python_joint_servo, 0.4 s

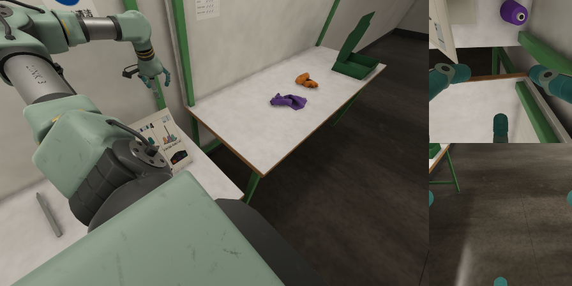R joints 52 108 -47 133 -145 40 -7, 461 -471 491, 94 -3 -34, -20 -86 -47, 142, tips 0 -82 147, 71 41 147, -71 41 147. L joints 35 112 -46 95 120 -84 -42, 283 694 338, 11 21 -97, -53 84 12, 69, tips 0 42 146, 37 -22 147, -37 -21 146. Torso joints 439. Base. Head 50 50. Camera 72 59 710, 41 49 -77, 77 -64 0
right.servo_j([0.914, 1.886, -0.812, 2.315, -2.523, 0.706, -0.128])
right.gripper.move(0.142)
right.move_thumb(0.000, -0.082, 0.147)
right.move_index(0.071, 0.041, 0.147)
right.move_middle(-0.071, 0.041, 0.147)
left.servo_j([0.606, 1.954, -0.809, 1.661, 2.097, -1.471, -0.731])
left.gripper.move(0.069)
left.move_thumb(0.000, 0.042, 0.146)
left.move_index(0.037, -0.022, 0.147)
left.move_middle(-0.037, -0.021, 0.146)
torso.move(0.439)
base.move(0.000, 0.000, 0.000)
head.move(0.873, 0.872)

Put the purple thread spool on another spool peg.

right.servo_j([0.914, 1.885, -0.811, 2.315, -2.523, 0.708, -0.128])
left.servo_j([0.723, 1.939, -1.030, 1.433, 2.117, -1.368, -1.041])
left.gripper.move(0.070)
left.move_middle(-0.036, -0.021, 0.146)
